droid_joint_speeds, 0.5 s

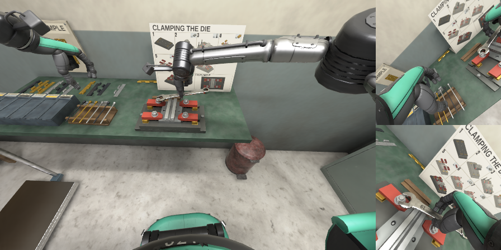R joints 112 22 -109 90 62 -66 76, 607 -24 98, 6 -7 -100, 100 2 6, 14, tips 16 31 124, 25 61 125, 7 61 125, -10 43 56, -22 42 51. L joints 105 70 -82 102 84 -68 18, 558 298 203, 1 0 -100, -96 26 0, 54, tips 15 -12 125, 23 -81 126, 6 -81 125, -10 -40 66, -21 -39 59. Torso joints 231. Base. Camera 143 -8 428, 64 -7 -76, -9 -100 1

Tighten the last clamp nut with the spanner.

[-0.02, -0.05, 0.01, -0.02, -0.01, -0.02, 0.04, 1.00, 0.000, 0.000, 0.000, 0.000, 0.000, 0.000, 0.000, 0.000, 0.000, 0.000, 0.000, 0.000, 0.000, 0.000, 0.000, 0.00, 0.00, 0.00, 0.00, 0.00, 0.00, 0.00, 0.44, 0.000, 0.000, 0.000, 0.000, 0.000, 0.000, 0.000, 0.000, 0.000, 0.000, 0.000, 0.000, 0.000, 0.000, 0.000, 0.000, 0.000, 0.000, 0.000]
